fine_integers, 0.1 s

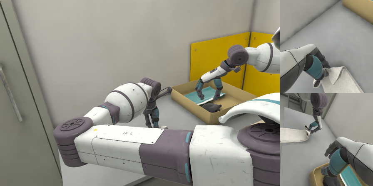R 656 -181 182, -1 0 -100, 71 70 0, 46, tips 21 25 153, 30 91 155, 6 91 154. L 696 127 60, -44 0 -90, -90 0 44, 0, tips 13 -42 153, 29 -60 154, 5 -66 156. Base. Camera -85 524 704, 83 -35 -44, -42 -90 -8
65570,-18086,18166,-12082,-28917,-14,4552,2120,2512,15322,2969,9119,15468,582,9089,15410,69566,12710,6031,19703,-19676,-4521,5,1345,-4238,15263,2941,-5983,15376,548,-6584,15581,0,0,0

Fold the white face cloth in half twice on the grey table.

65563,-18100,18161,-12080,-28914,-22,4541,2136,2459,15324,2965,9099,15466,585,9096,15405,71395,12742,6017,19810,-19781,-4366,0,2548,-7776,13830,2808,-3990,14380,684,-5089,14783,4,-10,-3
